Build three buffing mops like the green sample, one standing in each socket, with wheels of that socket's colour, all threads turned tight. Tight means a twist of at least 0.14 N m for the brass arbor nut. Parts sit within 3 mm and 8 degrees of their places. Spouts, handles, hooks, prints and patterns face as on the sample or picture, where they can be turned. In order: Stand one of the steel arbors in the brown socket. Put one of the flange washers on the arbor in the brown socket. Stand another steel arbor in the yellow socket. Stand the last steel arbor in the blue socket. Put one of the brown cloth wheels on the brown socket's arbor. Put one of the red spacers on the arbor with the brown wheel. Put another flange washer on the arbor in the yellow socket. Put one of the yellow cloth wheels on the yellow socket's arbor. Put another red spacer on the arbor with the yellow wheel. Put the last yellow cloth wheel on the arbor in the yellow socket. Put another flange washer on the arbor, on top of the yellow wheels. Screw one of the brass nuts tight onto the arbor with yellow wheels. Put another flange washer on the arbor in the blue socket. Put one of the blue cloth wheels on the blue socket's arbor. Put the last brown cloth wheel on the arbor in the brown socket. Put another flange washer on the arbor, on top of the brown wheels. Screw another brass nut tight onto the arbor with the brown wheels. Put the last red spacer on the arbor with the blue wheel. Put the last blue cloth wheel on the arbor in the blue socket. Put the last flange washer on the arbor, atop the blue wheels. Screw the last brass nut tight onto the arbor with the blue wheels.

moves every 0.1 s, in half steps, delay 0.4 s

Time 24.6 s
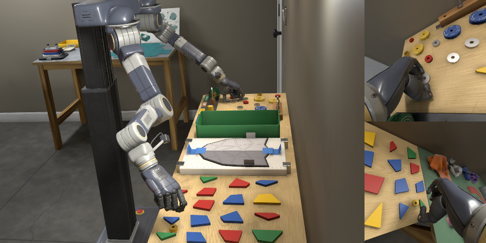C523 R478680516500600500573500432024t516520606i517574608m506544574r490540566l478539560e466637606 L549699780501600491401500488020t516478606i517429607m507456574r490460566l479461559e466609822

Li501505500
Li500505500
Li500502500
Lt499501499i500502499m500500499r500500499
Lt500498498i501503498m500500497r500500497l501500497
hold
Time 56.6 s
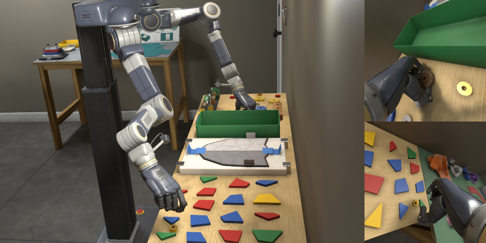C523 R478680516500600500573500432024t516520606i517574608m506544574r490540566l478539560e466637606 L554697714493600495440500580033t515486611i516421611m507457569r491460561l480461555e524585781

L462454570500470500500e419530616
L454462585500466500500m500499498r500499499l500499499e404528611
L451466590500466500500
L451470590500466500500
L451472590500464500500m500499500r500499499l500499499
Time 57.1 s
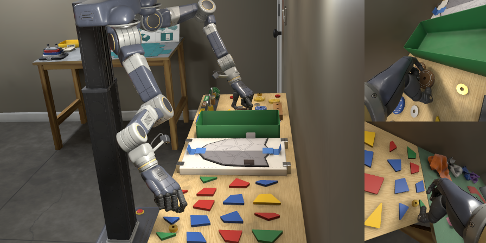C523 R478680516500600500573500432024t516520606i517574608m506544574r490540566l478539560e466637606 L551686718494600494431500572033t515486611i516421611m507457565r490460558l479460552e516582795

L451470590500464500500
L451470592500466502500
L451472592500466502500r499498499e392470530
L453474590500466500500e392466519
L458478581500470500500e402468509
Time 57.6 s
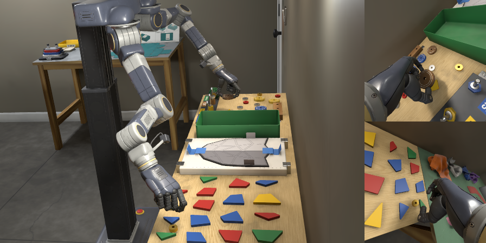C523 R478680516500600500573500432024t516520606i517574608m506544574r490540566l478539560e466637606 L538676743497600492411501545033t515486611i516421611m507456563r490459557l479459551e485589821

L463486568500474502500
L472504550500484502500
L483520531500492500500
L493518516
hold
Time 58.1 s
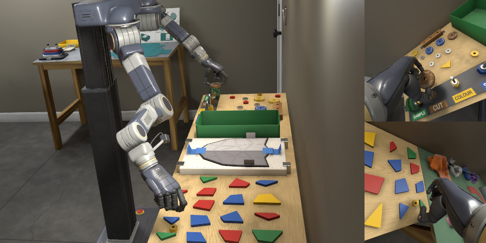C523 R478680516500600500573500432024t516520606i517574608m506544574r490540566l478539560e466637606 L526669767500600491401501514033t515486611i516421611m507455563r490457556l478458551e454582828

hold
hold
L498500500
L500502500
L500506500
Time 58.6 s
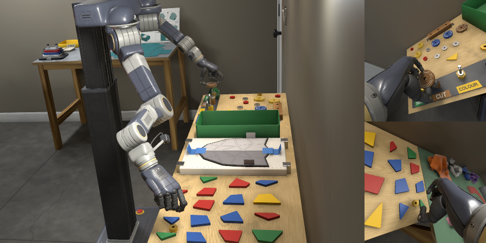C523 R478680516500600500573500432024t516520606i517574608m506544574r490540566l478539560e466637606 L522671774500600491400500506033t515486611i516421611m507455563r490457556l478458551e445583828

L498510500
L498512500
L498510500
L498506500
Lt502495499i500504499
hold
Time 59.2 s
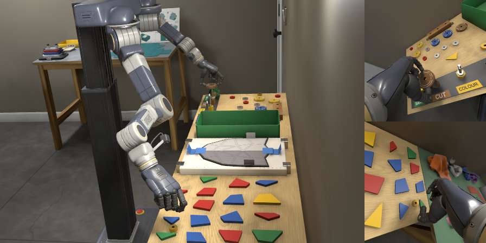C523 R478680516500600500573500432024t516520606i517574608m506544574r490540566l478539560e466637606 L522673774500600491400500506033t515486611i516421611m507455563r490457556l478458551e445584828

hold
L498510500
L498524500
L498534500
L498538502
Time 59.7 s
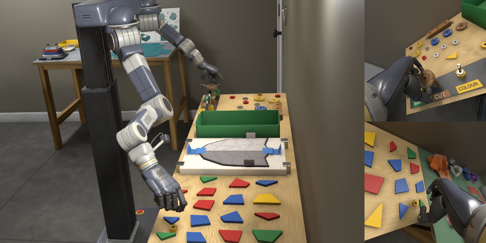C523 R478680516500600500573500432024t516520606i517574608m506544574r490540566l478539560e466637606 L522674774500600491400500506033t516486610i515421611m507455563r490457556l478458551e445586828

L498532502t499496500
L498522500
L498512500
L498504500
hold
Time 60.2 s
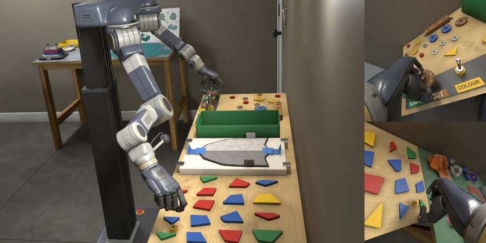C523 R478680516500600500573500432024t516520606i517574608m506544574r490540566l478539560e466637606 L522682774500600491400500506033t516486610i515421611m507455563r490457556l478458551e444593827

hold
Lt500493499i501507498r500500501l500500501
Lt501485497i502514496m500501502r500501502e515488503
Lt502477494i504521492e524476508
Lt502481496i503517495m500500501r501500500e523482504
Lt501493499i501506499m500499499r500499499
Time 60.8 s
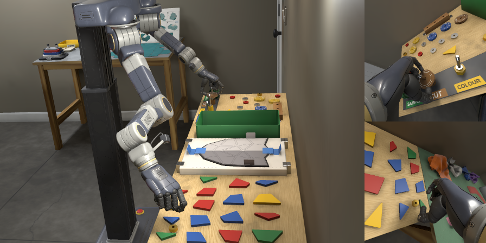C523 R478680516500600500573500432024t516520606i517574608m506544574r490540566l478539560e466637606 L522684774500600491400500506033t515486611i515421611m507455563r490457556l478458551e443596826

Lt500502501i499499501
Lt500503503i499498504
Lt499504506i499497506
Lt499503506i500497506
Lt500501503m500501501r500501501
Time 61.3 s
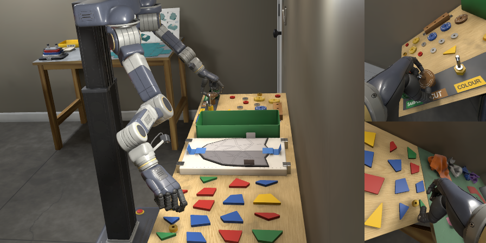C523 R478680516500600500573500432024t516520606i517574608m506544574r490540566l478539560e466637606 L522684774500600491400500506032t515485610i516421610m507455564r490457557l478458552e447593827

Lt500501501i500498502m500501505r500500503l500500502
Lm500502507r500502505l501502505
L498496502t500502500i500499500m500501507r500501503l500501503
L498492502i500499500m500500506r500500502l501502505
L498478500r500500502
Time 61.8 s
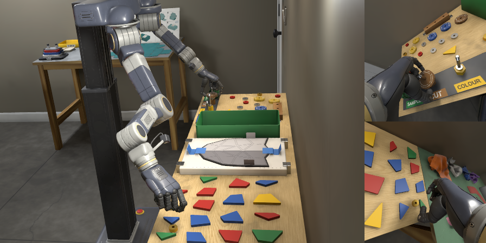C523 R478680516500600500573500432024t516520606i517574608m506544574r490540566l478539560e466637606 L522684774500600491400500506039t515490617i515417618m507455564r490458557l478458552e447593827

L498462500
L498438500r500500502l500500502e516428507
L503420504500504500500r500500502e521398504
L524438522500512502500r500500502e544396494
L553472545500516500500e569404488
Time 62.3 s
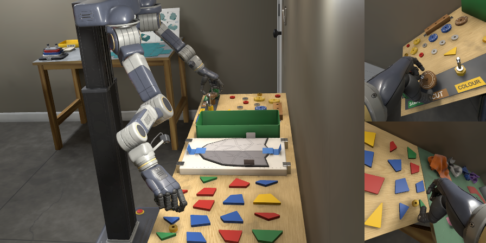C523 R478680516500600500573500432024t516520606i517574608m506544574r490540566l478539560e466637606 L522681774500600491400500506041t515491617i515415618m507456573r490459562l479461558e447591828

L571504558500520500500r500501501l501500500e596426479
L576526564500520500500r500501501
L572534560500518498500
L562536552500518498500e581506477
L550548542500518498500e554542492
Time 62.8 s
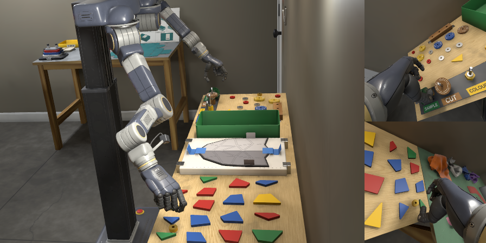C523 R477680516500600500573500432024t516520606i517574608m506544574r490540566l478539560e466637606 L530667781498600491401500515041t515492617i515415618m507456574r490459565l478461560e457566827

L532572531500516500500e533576504
L518580521500514500500e519584507
L508568509500510500500e509572504
L500544502502506500500e506548501
L498518498e504520499
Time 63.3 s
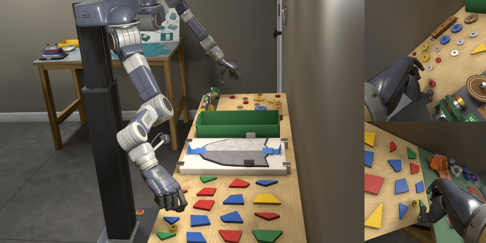C523 R478680516500600500573500432024t516520606i517574608m506544574r490540566l478539560e466637606 L548682796497600492406500534041t515492617i515415618m507456574r490460566l479461560e483568821

L498502500500500498500e500504500
L498498500
hold
hold
L498502500t501495493i501507489
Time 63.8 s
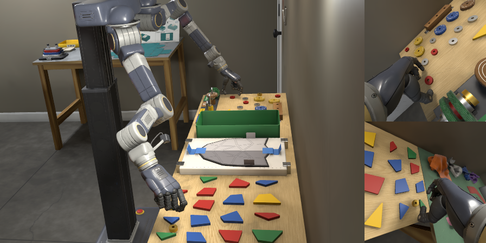C523 R478680516500600500573500432024t516520606i517574608m506544574r490540566l478539560e466637606 L549692797496600492408500540041t515492617i515415618m507456574r490460566l479461560e485579822

L498506500t501488490i501511490
L498510500t501489491i501511492
L498514500t500499500i499500500
L498520500t501492497i502509497m500500498r500500498l500500498
L498522500t500498499i500502499m500500501r500500501l500501500
L498516500t501492495i502510496m500500499r500500499l500500499
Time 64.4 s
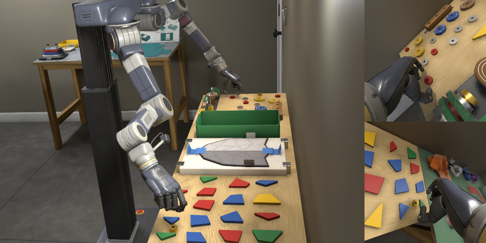C523 R478680516500600500573500432024t516520606i517574608m506544574r490540566l478539560e466637606 L549693797497600492408500539032t516486611i516422610m507456574r490460566l479461560e484580822

L498508500t500501500i499498501m500500501r500500501l500500501
Lt500499499i500503499l500499500
L498500500t500502501i499496502r500500501l500500501
hold
hold
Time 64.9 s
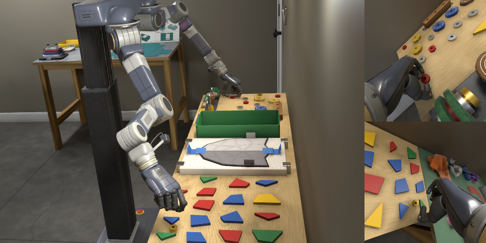C523 R478680516500600500573500432024t516520606i517574608m506544574r490540566l478539560e466637606 L549698797497600491408500540019t516477606i517431607m507456574r490460565l479461559e484585822

Lt501496500i501505500
Lt501495500
Li501505500
Lt500497500i500505500
Lt500502500i500501500
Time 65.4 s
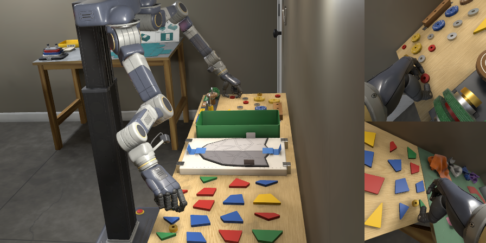C523 R478680516500600500573500432024t516520606i517574608m506544574r490540566l478539560e466637606 L549699797497600492408500540020t517477606i517429608m507456574r490460566l478461560e484585822

Lt499500499i500503498m500500499r500500499l501500499
Lt500498499i501503498m500500497r500500497l501500497
hold
Lt501496499i501504499m500500497r500500497l501500497
Lt500496499i500505499m500500497r500500497l501500497
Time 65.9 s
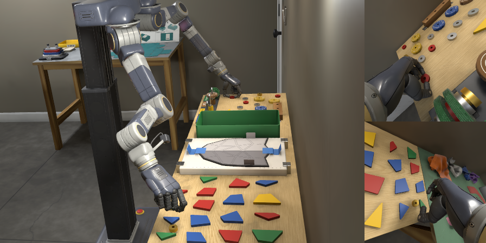C523 R478680516500600500573500432024t516520606i517574608m506544574r490540566l478539560e466637606 L549699797497600492408500539013t517473607i517435608m507456574r490460566l478461560e484585822

Lm500500497
Lm500500497r500500497l500500498
hold
Lm500500497r500499497l500499498
L498490500
